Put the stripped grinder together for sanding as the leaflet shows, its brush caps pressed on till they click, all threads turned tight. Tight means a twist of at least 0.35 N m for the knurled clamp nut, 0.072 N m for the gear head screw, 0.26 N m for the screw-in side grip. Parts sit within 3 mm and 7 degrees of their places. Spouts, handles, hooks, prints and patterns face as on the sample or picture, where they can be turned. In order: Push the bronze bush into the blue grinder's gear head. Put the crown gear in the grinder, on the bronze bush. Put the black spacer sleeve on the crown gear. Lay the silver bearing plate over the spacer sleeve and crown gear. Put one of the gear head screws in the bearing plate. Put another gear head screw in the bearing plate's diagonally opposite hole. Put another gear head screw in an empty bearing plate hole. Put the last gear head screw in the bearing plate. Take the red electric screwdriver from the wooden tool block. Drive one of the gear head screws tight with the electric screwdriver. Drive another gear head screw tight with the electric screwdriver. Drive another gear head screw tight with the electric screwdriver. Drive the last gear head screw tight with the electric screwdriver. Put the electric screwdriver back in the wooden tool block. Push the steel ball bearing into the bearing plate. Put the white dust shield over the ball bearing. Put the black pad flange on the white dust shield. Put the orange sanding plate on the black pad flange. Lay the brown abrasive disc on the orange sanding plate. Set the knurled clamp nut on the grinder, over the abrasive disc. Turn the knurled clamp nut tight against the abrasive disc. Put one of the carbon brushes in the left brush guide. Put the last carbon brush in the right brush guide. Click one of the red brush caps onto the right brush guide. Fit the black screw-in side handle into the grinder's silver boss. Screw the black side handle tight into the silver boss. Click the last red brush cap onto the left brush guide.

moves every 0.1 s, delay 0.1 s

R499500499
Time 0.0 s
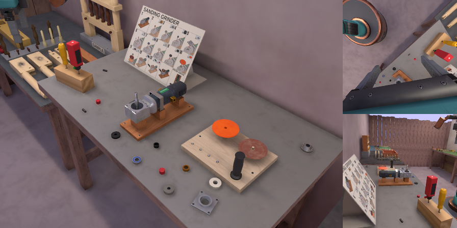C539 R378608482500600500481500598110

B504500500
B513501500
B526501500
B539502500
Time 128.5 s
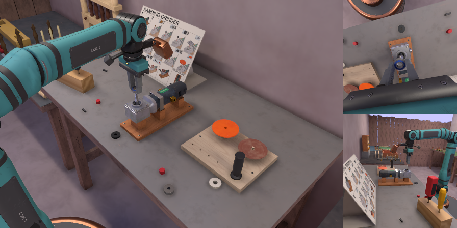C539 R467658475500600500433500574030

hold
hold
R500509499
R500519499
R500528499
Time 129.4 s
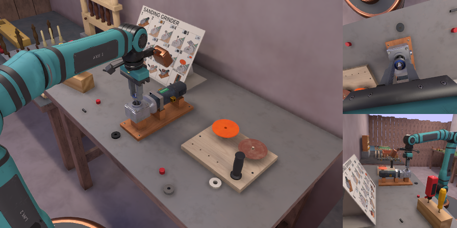C539 R467668475500600500433500574030

R499510500
R499507499
hold
hold
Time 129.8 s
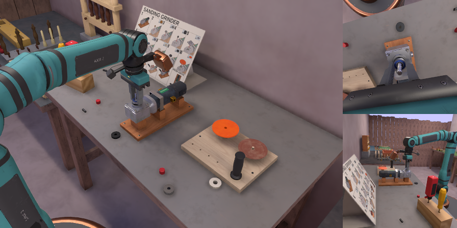C539 R467672475500600500433500574030

hold
hold
R500500500500500500510
hold
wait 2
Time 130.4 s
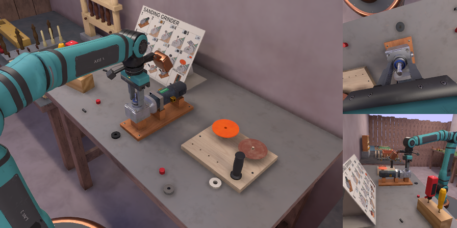C539 R467672476500600500433500574040

R499499499
R499493499
R498487499
R499488499
hold
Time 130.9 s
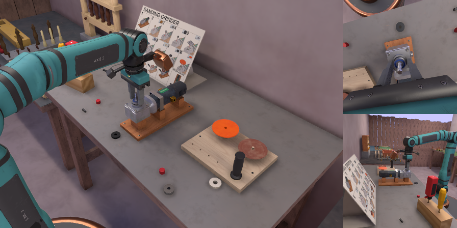C539 R467670475500600500433500574040

hold
hold
R499499499500500500478
hold
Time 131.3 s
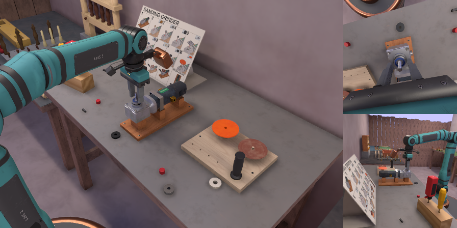C539 R467668475500600500433500574040

hold
R499500500
R499503500
R499508500
R499512499
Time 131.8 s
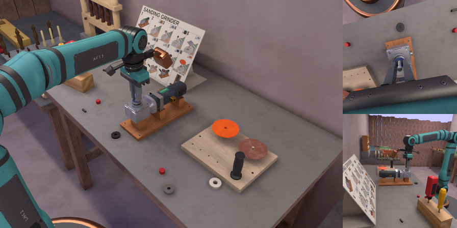C539 R467668475500600500433500574018

R499514499
R499517499
R499522499
R499526499
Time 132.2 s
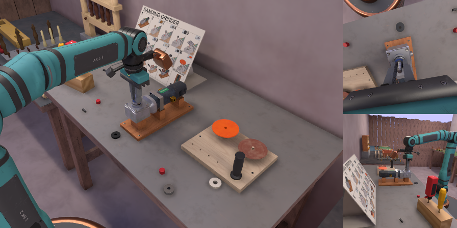C539 R467670475501600501433500574018

R499527499
R500524499
R500522499
hold
hold
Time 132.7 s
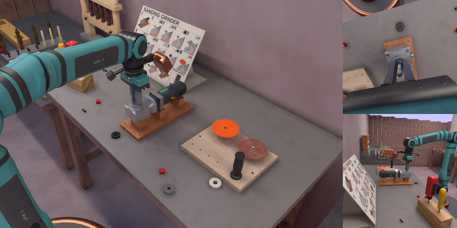C539 R467673475500600501433500574018

R499508500
R499493499
R500472499
R501451497
R508444490
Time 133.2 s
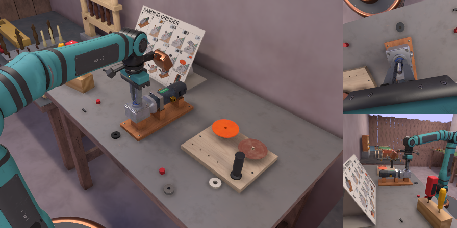C539 R467668475500600500433500574018

R517453481501500499540
R530470468
R540486458501500499500
R546501452501500499500
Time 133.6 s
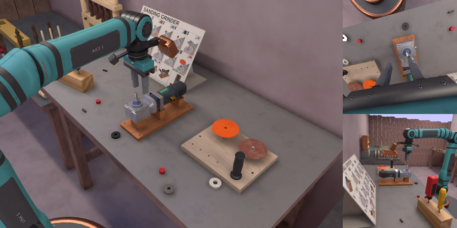C539 R474654469501600501433500574054

R548511451501500498500
R547519451501500498500
R547523451501500498500
R546526452501500498500
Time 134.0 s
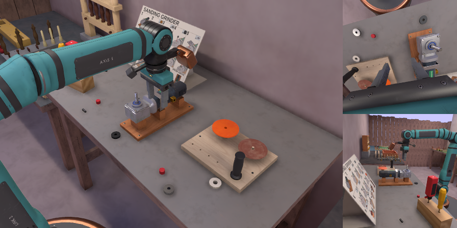C539 R492658451502600503433499574058

R546528452501500497500
R545529453
R545531453501500497500
R544533454
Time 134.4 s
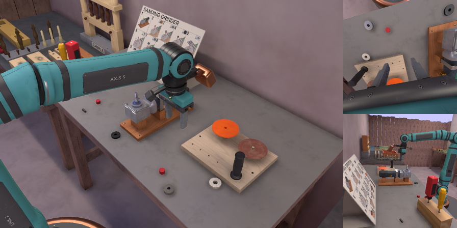C539 R505666437504600504433499574058

R544535454501500498500
R544536455
R543537455501500498500
R542538456
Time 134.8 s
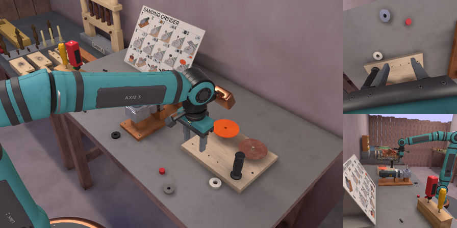C539 R520678422505600506433499574058

R540539458501500497500
R533537465
R524533474
R514522485
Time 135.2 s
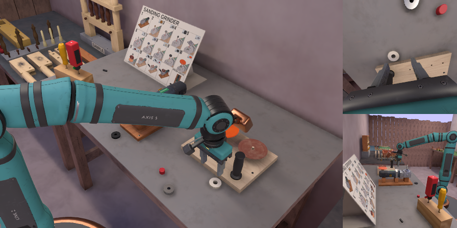C539 R533691408507599508433499574058

hold
hold
hold
hold
R500510499
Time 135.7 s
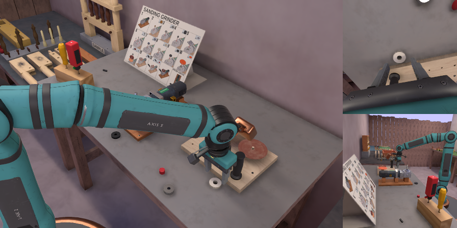C539 R535694406508599507433500574058

R500520499
R500527499
R500525500
R499517500
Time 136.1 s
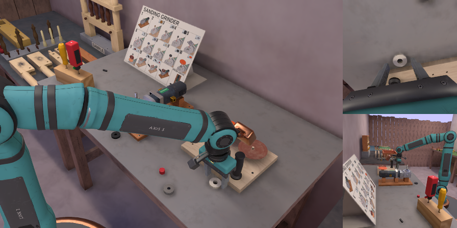C539 R535701406508599507433500574058

hold
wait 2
R499500500
hold
R499500500500500500471
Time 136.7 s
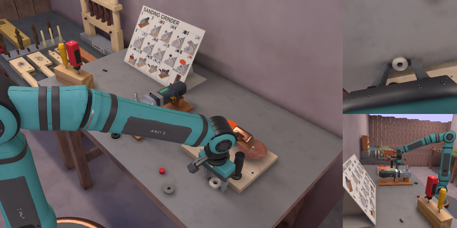C539 R535704406508599507433500574058

hold
hold
hold
R499493500
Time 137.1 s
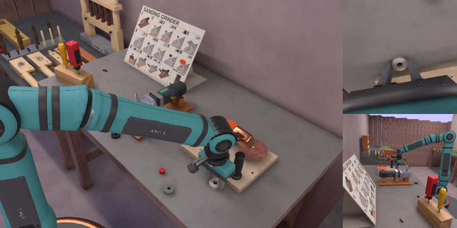C539 R535704406508599507433500574038

R499480500
R495464504
R488451511
R478447520
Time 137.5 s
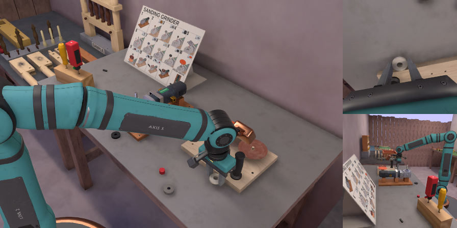C539 R535697407508599507433500574038

R470448529
R464454535
R460459539
R457465542
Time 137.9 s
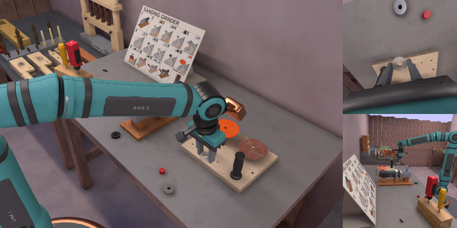C539 R524678418508599506433500574038

R456468544
R455471545
R453474545
R453477546
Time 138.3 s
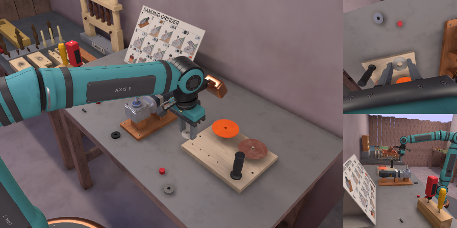C539 R511669431508599506433501574038

R452478546
R452480548
R451482548
R451484548
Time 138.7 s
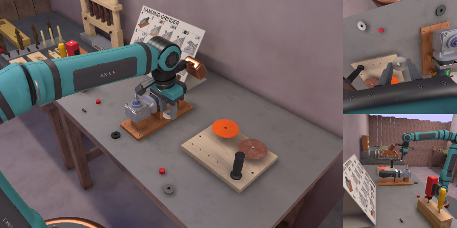C539 R495662447508599506433501574038

R451486548
R451488549
R451491549
R455496544
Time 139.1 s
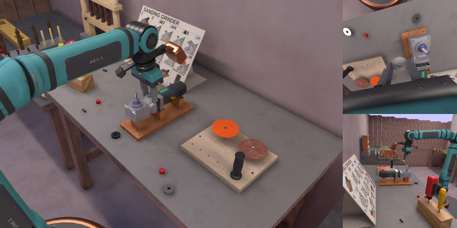C539 R477657465508599507433501574038

R463502536
R475506524
R486505513
hold
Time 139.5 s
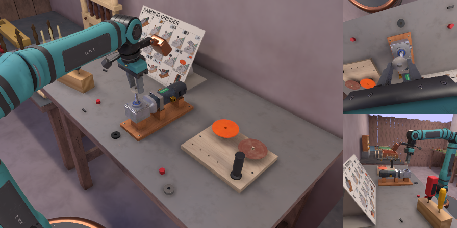C539 R468657475508599507433500574038

hold
hold
hold
R500510500
R500521500
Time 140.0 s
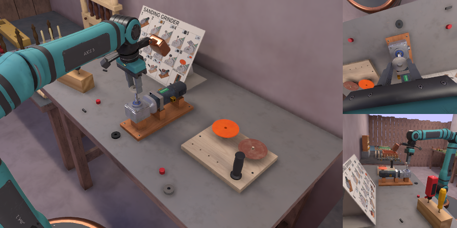C539 R467658475507599507433500574038

R500529500
R499531500
R499526499
R499519499
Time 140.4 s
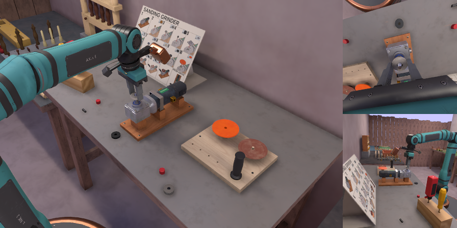C539 R467668476507599507433500574038

R499513499
R499510499
R499508500
hold
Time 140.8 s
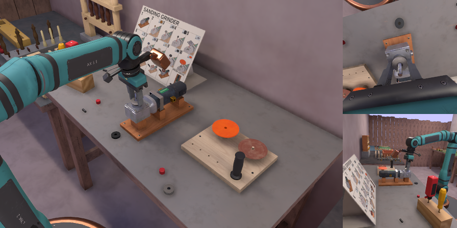C539 R467672475508599507433500574038

hold
hold
R499500499500500500514
hold
hold
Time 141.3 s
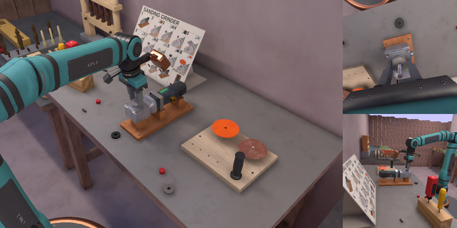C539 R467672475507599507433500574052

hold
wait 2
R500487500
R499474500
R499464499
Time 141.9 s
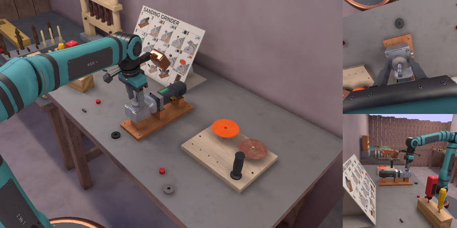C539 R467670476507599507433500574052

R496464497
R486475492500496500500
R474490486499492500500
R462511480498486501500
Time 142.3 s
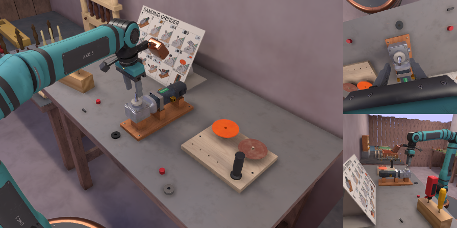C539 R464660474507599507430500572052

R457529477497482502500
R460544479496479503500
R466554482496478503500
R475560486496478503500
